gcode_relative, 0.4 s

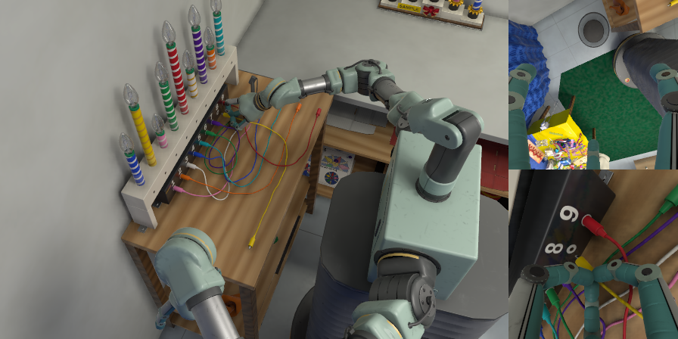R 602 -425 30, 69 -7 -72, -72 7 -69, 1, tips 0 -8 130, 9 3 133, -9 3 133. L 401 331 363, 0 0 -100, 0 -100 0, 142, tips 0 82 147, 71 -41 147, -71 -41 147. Base. Camera 192 618 1303, 18 -55 -82, -96 -27 -3

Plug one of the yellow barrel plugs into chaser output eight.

T1 G91 G1 X4.6 Y-0.5 Z-0.5 A0.3 B0.4 C0.1 S0.0
